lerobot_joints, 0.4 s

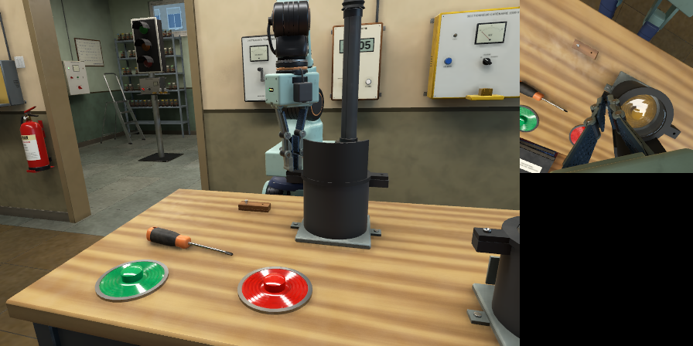R joints 18 6 30 118 -4 57 148, 402 67 156, 0 0 -100, -72 69 0, 7. Torso joints 318. Camera 1094 252 341, -90 -34 -28, -34 94 -4
{"j1.pos": 18.0, "j2.pos": 6.2, "j3.pos": 30.1, "j4.pos": 117.8, "j5.pos": -3.9, "j6.pos": 57.1, "j7.pos": 147.7, "grip.pos": 5, "t1.pos": 318.3}

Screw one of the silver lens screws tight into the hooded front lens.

{"j1.pos": 18.0, "j2.pos": 6.1, "j3.pos": 30.1, "j4.pos": 117.8, "j5.pos": -3.9, "j6.pos": 57.2, "j7.pos": 147.4, "grip.pos": 0, "t1.pos": 318.2}
